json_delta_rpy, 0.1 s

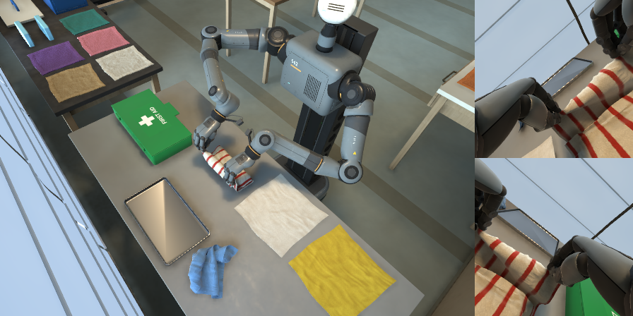R 589 -91 118, 23 1 -97, 97 2 23, 0, tips 16 49 120, 24 55 124, 6 54 125, -13 49 121. L 590 86 101, 22 -3 -98, -97 8 -22, 0, tips 16 -38 124, 24 -51 125, 6 -50 124, -13 -48 121. Base. Camera 1004 603 1106, -40 -46 -80, -78 63 3

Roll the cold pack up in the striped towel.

{"right": {"position": {"x": -11.9, "y": 0.3, "z": 1.3}, "rotation": {"roll": 0.2, "pitch": -1.2, "yaw": 0.1}}, "left": {"position": {"x": -9.8, "y": 0.0, "z": 1.7}, "rotation": {"roll": -0.4, "pitch": -1.5, "yaw": 0.0}, "grip": 0.01}}
